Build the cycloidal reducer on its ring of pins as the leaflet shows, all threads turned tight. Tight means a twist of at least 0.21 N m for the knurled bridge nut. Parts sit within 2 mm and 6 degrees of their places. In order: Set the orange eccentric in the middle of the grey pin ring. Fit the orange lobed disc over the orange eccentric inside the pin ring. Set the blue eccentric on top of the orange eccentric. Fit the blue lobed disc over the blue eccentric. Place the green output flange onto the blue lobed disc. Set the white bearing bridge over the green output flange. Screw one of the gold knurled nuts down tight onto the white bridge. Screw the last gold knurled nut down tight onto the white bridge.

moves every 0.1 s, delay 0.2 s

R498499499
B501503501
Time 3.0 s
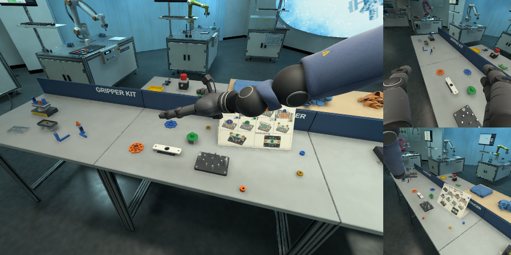C538 R489587388435541564570497572152t500408677i515590678m485590678e623482297 E522537

B503511502
B506521504
B509532506
B512541508
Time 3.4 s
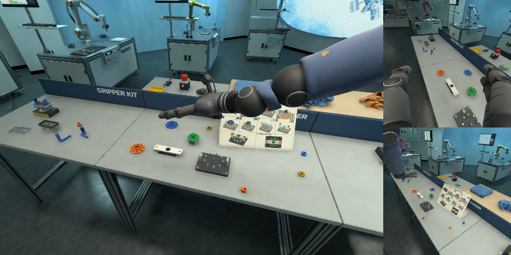C538 R488586389435540564570498572152t500408677i515590678m485590678e622482297 E522537

B514550510
B516556511
B518561512
B519565513
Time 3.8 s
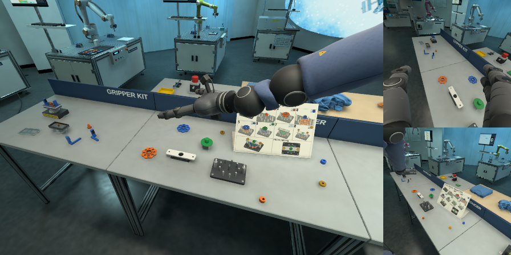C538 R488587389435541564570498572152t500408677i515590678m485590678e624482296 E522537

B518566513
B518564513
B517561512
B516558511
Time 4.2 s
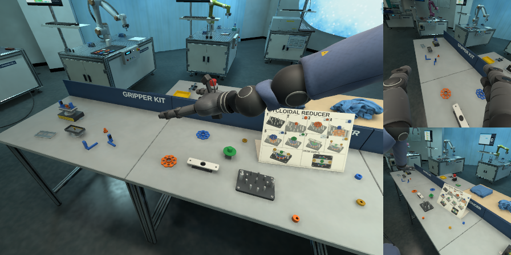C538 R488587388435541564570498572152t500408677i515590678m485590678e626482294 E522537

B514551510
B513543509
B510533507
B507523505
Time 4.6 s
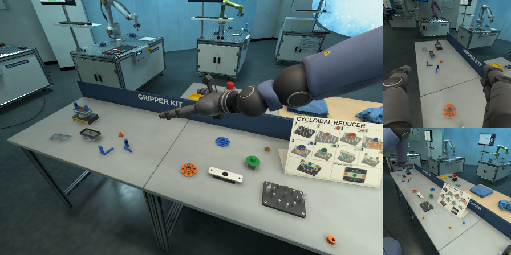C538 R489587388435541564570498572152t500408677i515590678m485590678e626482294 E522537

B503512503
hold
hold
hold
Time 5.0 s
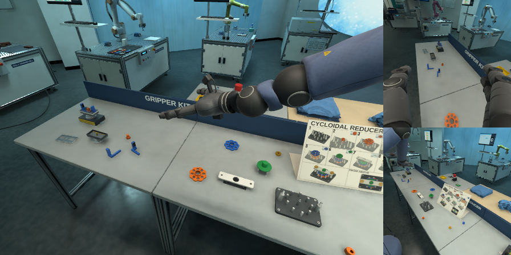C538 R489587387435541564570498572152t500408677i515590678m485590678e625481295 E522537

hold
hold
hold
hold
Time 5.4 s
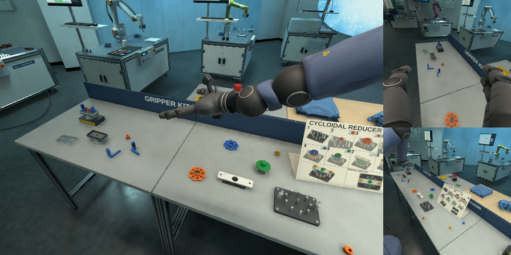C538 R489587388435541564570498572152t500408677i515590678m485590678e623482297 E522537

hold
hold
hold
E497501
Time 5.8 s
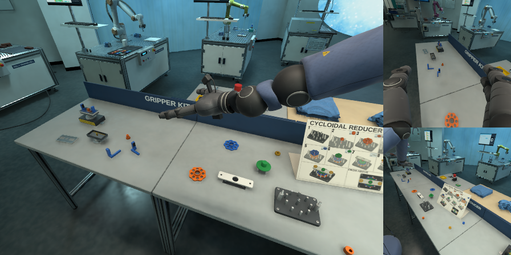C538 R489587388435541564570498572152t500408677i515590678m485590678e623482297 E522537

E479504
E449510
E417516
E395521
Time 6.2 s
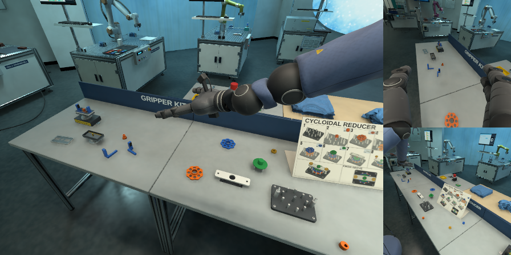C538 R482587388433541562567498575152t500408677i515590678m485590678e620481302 E519538

E392521
E410518
E442512
hold
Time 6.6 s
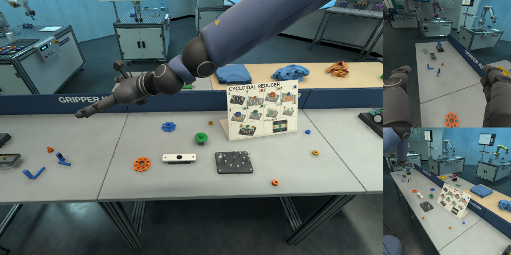C543 R417584369413541529530498595152t500408677i515590678m485590678e578479347 E495542

hold
hold
hold
hold
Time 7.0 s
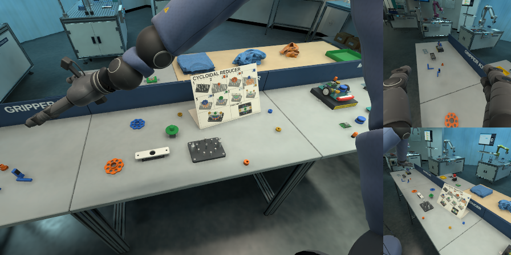C545 R397584356410541516516498599152t500408677i515590678m485590678e559479358 E487544

hold
R507503499499502496500t500504500i500496500m500496500
R517508499497504491500t500512500i500488500m500488500
R527513498495507486500e509483487
R533516499495509482500t500510499i500490499m500490499e506479484
R542521500494512477500t500508499i500490499m500490499e493465473
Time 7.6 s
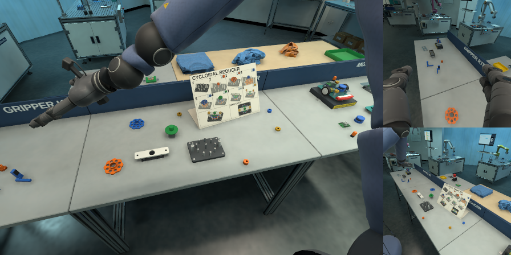C545 R400586356413546517519499598149t500413677i515585679m485585679e559475356 E487544

R547524501494515474500t500507500i500489500m500489500e481458466
R550526501495517474500t500506500i500488500m500488500e480472476
R550527501496518476500t500506500i500488500m500488500e476480482
R552528503497518479500t500507500i500488500m500488500
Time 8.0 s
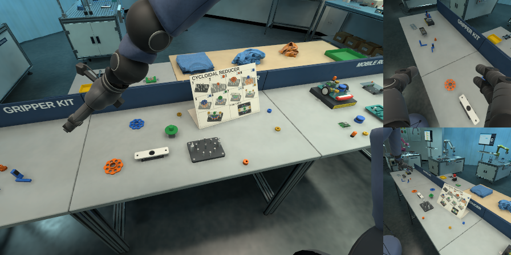C545 R418595357434571525535500594123t500426676i515571678m485571678e557463346 E487544

R552528503497518483500t500508500i500488500m500488500e485499499
R553528502497517487500t500508500i500488500m500488500e497510509
R554529502498516491500t500509500i500488500m500488500e508519518
R554528502498516494500t500509500i500488500m500488500e516524521
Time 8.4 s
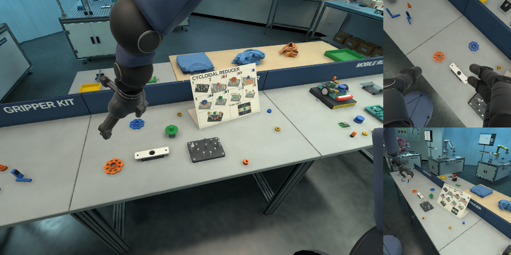C545 R442608359464587533556492582101t500433677i515557678m485557678e552458342 E487544

R554529501498516495500t500510500i500488500m500488500e523533527
R554529501499516496500t500509500i500488500m500488500e524535526
R553530502500516496500t500510500i500488500m500488500e527539527
R553529501500516497500t500512500i500495500m500495500e526538523
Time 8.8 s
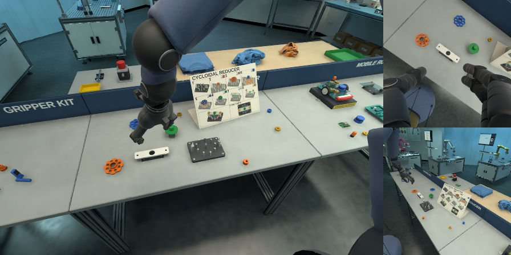C545 R465620360480591536572489568076t500444677i515543678m485543678e559467350 E487544

R553529501500516497500t500512500i500495500m500495500e522531518
R553528501501516497500t500512500i500496500m500496500e516523512
R553530501501516497500t500512500e514521510
R552529502502515497500t500505499i500495499m500495499
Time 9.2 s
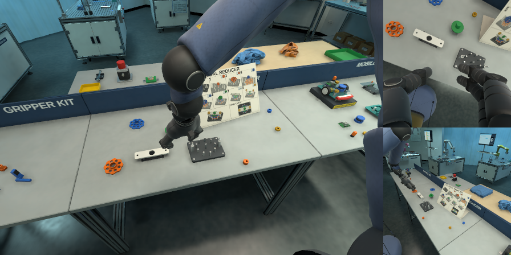C545 R488632361491592539586487550053t500457677i515533678m485533678e570481359 E487544

R552528502502515497500t500503500i500499500m500499500e527537515
R553528502502515497500t500504499i500497499m500497499e532542514
R554529502503516497500t500511497i500493498m500493498e527536512
R553528501504516498500t500501500i500500501m500500501e520530508
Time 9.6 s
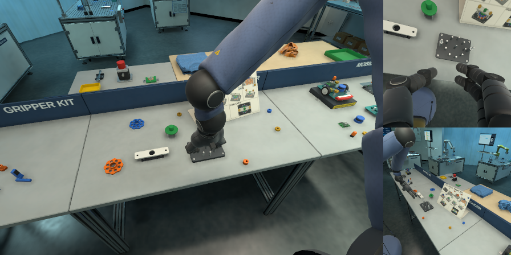C545 R511645363503591541594484530039t500467676i515528678m485528678e578492364 E487544

R552528501504515498500t500498501i500503501m500503501
R549526501504514497500e533541506
R546524501504513498500e534543503
R538521501504511498500e525531502
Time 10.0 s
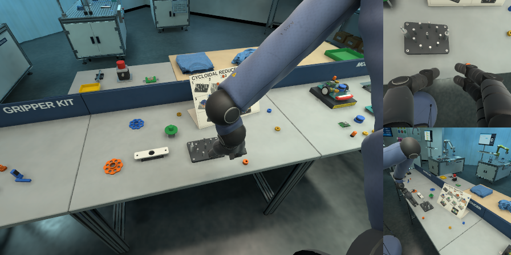C545 R534657363514589543598481507033t500471676i515527678m485527678e588505367 E487544

R530516500503509498500e516520500
R521511499503506499500e512514499
R513506500502504499500e511509498
R506502499501502499500
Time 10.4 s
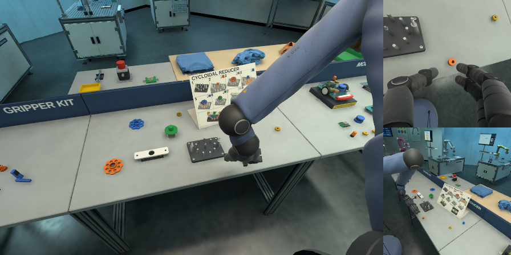C545 R551667364523587543597479491038t500469677i515529678m485529678e598519368 E487544

R501500499
hold
hold
hold
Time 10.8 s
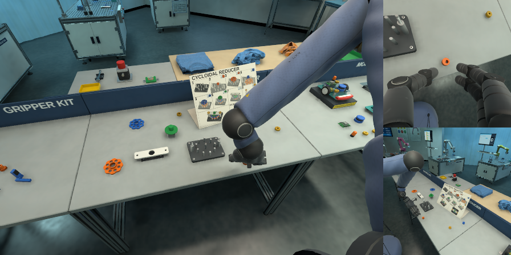C545 R555669365525586544597478487038t500469677i515529678m485529678e600520368 E487544

hold
R499498498
R498498497
hold
R498498498
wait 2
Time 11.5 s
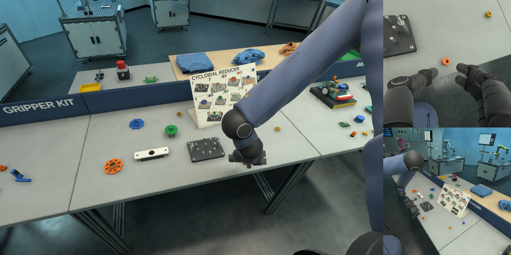C545 R555668364525586544597478487038t500469677i515529678m485529678e599520368 E487544

R501499502495495500500
R502499506490490499500
R504499508486486500500
R504499509484483501500
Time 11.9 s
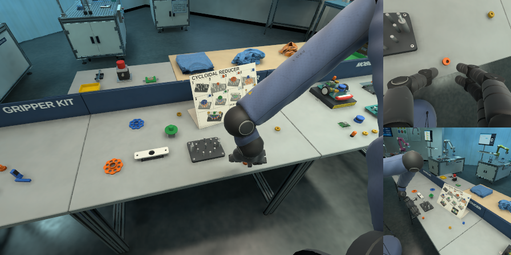C545 R556669365524588541597477492038t500469677i515529678m485529678e604520366 E487544

R504500511483481502500
R503500512483478504500
R503502513482476505500e553526465
R505508514482475506500e548543470
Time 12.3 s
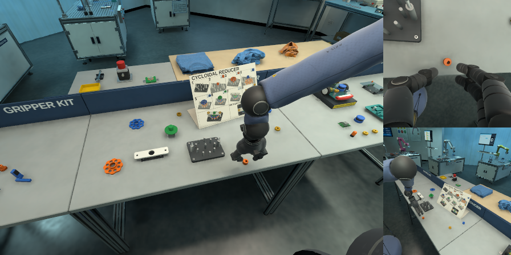C545 R556669369515596524595480522038t500469677i515529678m485529678e627521353 E487544

R506515513483477507500e537551478
R505520508489485505500e522544488
R501521502e511535495
R499516499500498501500e507525496
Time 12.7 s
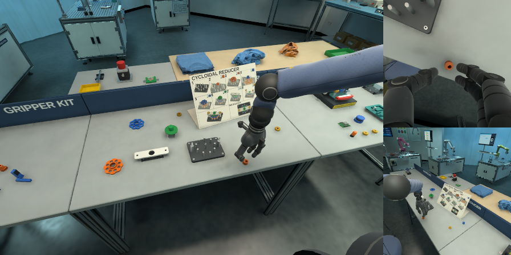C545 R558675375501600501583498556038t500469677i515529678m485529678e645536342 E487544

R499508498e505517496
R499502498
hold
hold
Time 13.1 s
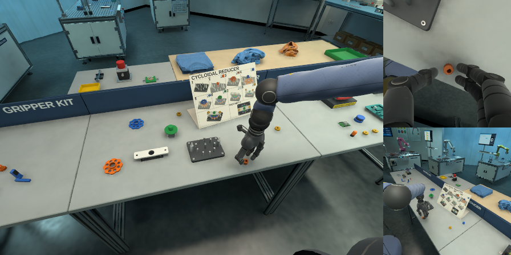C545 R558680375500600500581500558038t500469677i515529678m485529678e648546340 E487544

hold
R499499500
R499501500
R499503500
R500503500
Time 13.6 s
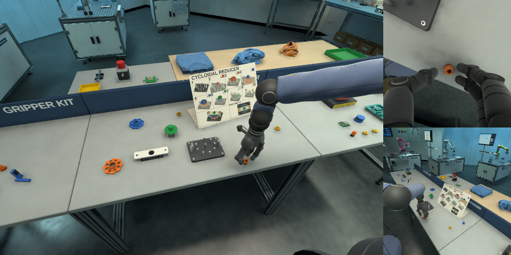C545 R558681375500600500581500558038t500469677i515529678m485529678e648547340 E487544

R500503500
R499503499
R499503499
R499503499
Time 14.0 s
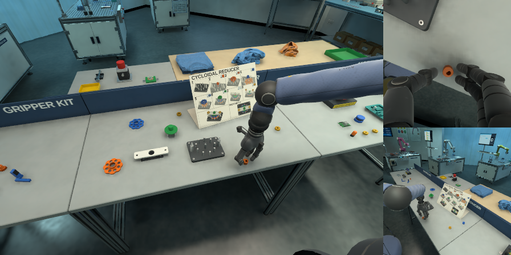C545 R558683375500600500581500558038t500469677i515529678m485529678e648547341 E487544

R499503498
R499503498
R499502499
R499501499
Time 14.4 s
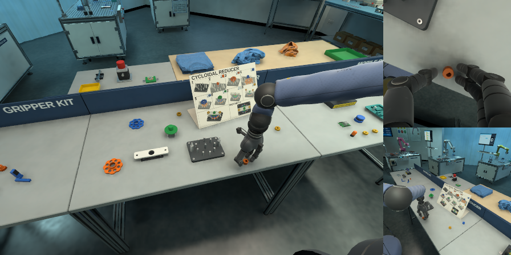C545 R558685375500600500581500558038t500469677i515529678m485529678e648548341 E487544

hold
R499498499
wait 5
R499498498t500505500i500495500m500495500
R499497498
Rt500505500i500495500m500495500
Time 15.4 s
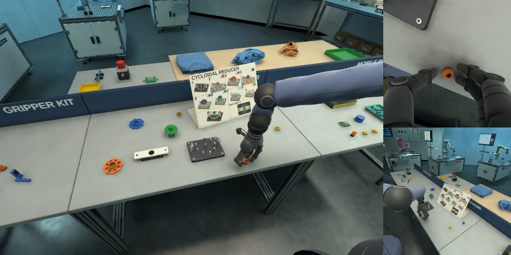C545 R558685375500600500581500558038t500469677i515529678m485529678e648549341 E487544

Rt500505500i500495500m500495500
R500498499t500505500i500495500m500495500
Rt500505500i500495500m500495500
Rt500505500i500495500m500495500
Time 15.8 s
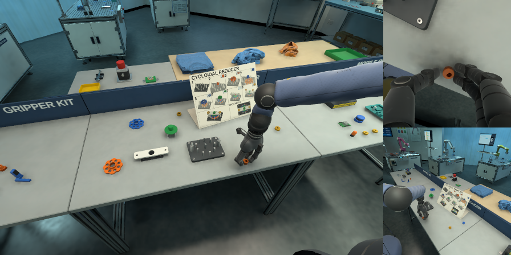C545 R558685375500600500581500558027t500475677i515524678m485524678e648549341 E487544

Rt500505500i500495500m500495500
Rt500499500i500495500m500501500
Rt500502499i500499499m500498499
Rt500506497i500497498m500495498
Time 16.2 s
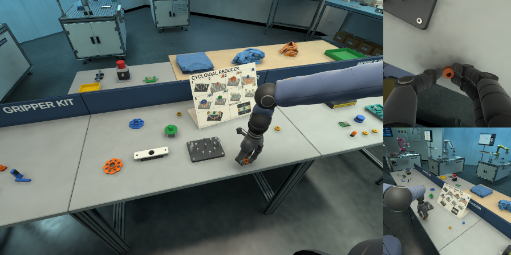C545 R558685375500600500581500558017t500479677i515519678m485520678e648549341 E487544

Rt500510497i500495498m500493498
Rt500508497i500496498m500495498
R499497499
R499488499t500506498i500495498m500494498
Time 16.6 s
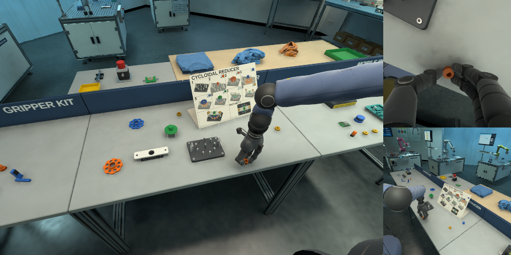C545 R558685375500600500581500558016t500480676i515518678m485519678e648549341 E487544

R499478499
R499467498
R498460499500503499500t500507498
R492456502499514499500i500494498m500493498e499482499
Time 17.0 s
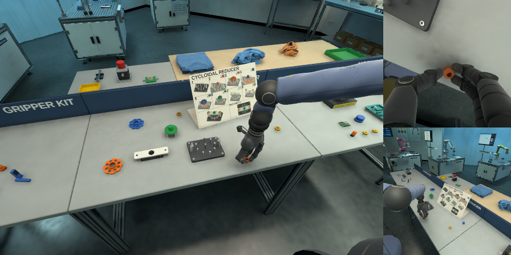C545 R558680375499600500581500558015t500481676i515518678m485519678e649547340 E487544

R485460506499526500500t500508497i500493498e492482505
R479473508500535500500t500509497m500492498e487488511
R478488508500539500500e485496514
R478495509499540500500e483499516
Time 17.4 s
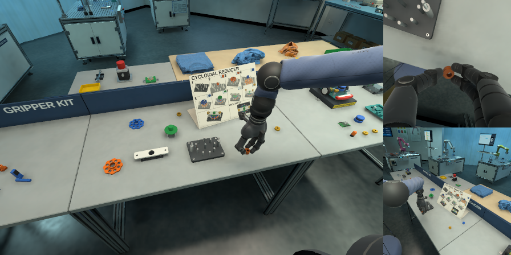C545 R555664377500600500591500541015t500481676i515518677m485519678e648540339 E487544

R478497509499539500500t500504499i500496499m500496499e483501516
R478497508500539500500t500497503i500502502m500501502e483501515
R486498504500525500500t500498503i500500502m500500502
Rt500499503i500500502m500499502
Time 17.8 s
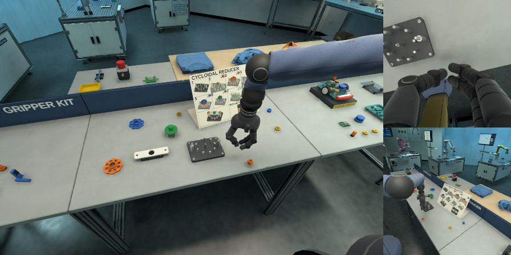C545 R546661381500600499599500485000t500490673i515511676m485512676e641538346 E487544

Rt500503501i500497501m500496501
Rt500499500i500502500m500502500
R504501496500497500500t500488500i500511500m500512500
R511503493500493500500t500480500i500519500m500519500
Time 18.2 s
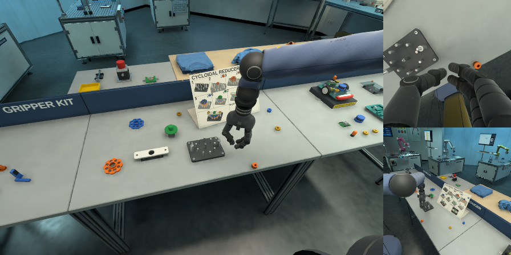C545 R543660382500600499593500463000t500488677i515511678m485511678e638538348 E487544

R520506489500488500500
R527509485501484500500
R531512482501481500500
R534512480500479500500i500501500
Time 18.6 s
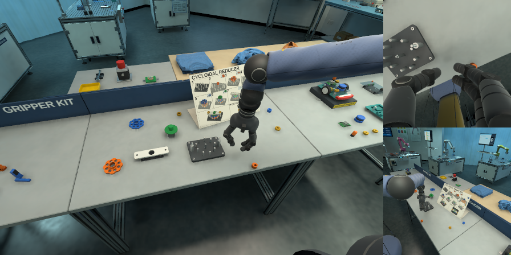C545 R548662380500600499596500473031t500473677i515526678m485525678e643539345 E487544

R531511482500481500500e528509471
R526509485500484500500
R518506490501488499500
R513504492500492499500
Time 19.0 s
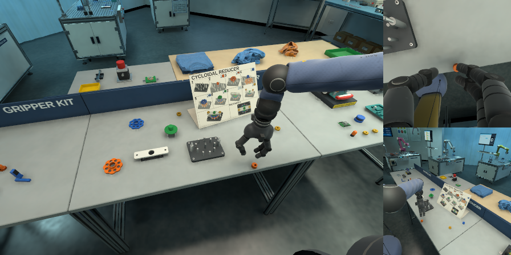C545 R561668372499600500600501501037t500469677i515529678m485529678e654544333 E487544

R507502495500495499500
hold
R499499498500500500500
hold
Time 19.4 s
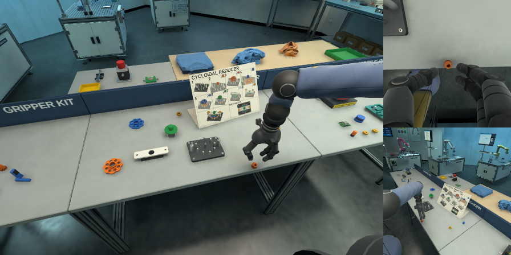C545 R568670370500600500599500514038t500469677i515529678m485529678e659545328 E487544

R499498499
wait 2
R500498499
hold
R500498499
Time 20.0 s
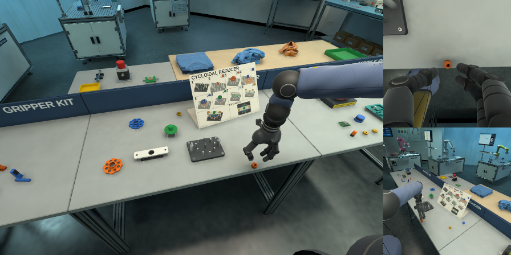C545 R568670370500600500599500514038t500469677i515529678m485529678e659545328 E487544

hold
hold
R499505499500503500500
R498512499500506500500
R499520499500506500500
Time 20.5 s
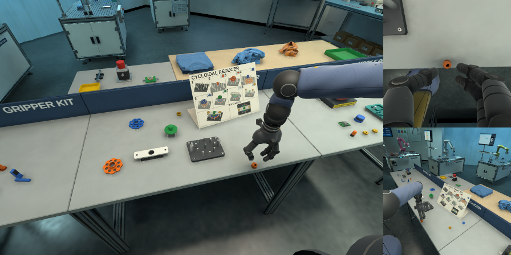C545 R568670370500600500599500514038t500469677i515529678m485529678e659546328 E487544

R499524500501504500500
R499522499e497507504
R499517498
R499509499500500500500
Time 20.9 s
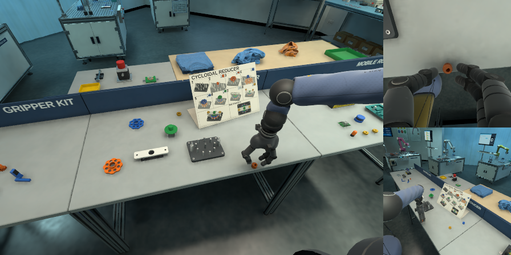C545 R568679370500600500600500507038t500469677i515529678m485529678e658549330 E487544

R500505499
hold
hold
hold
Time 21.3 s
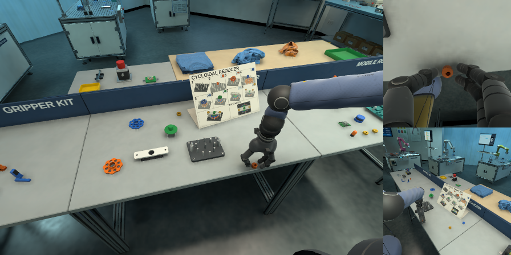C545 R568684370500600500600500507038t500469677i515529678m485529678e657550331 E487544

R499499499t500505500i500495500m500494500
R499500499
Rt500505500i500495500m500494500
R499499499t500505500i500495500m500494500
Rt500505500i500495500m500494500
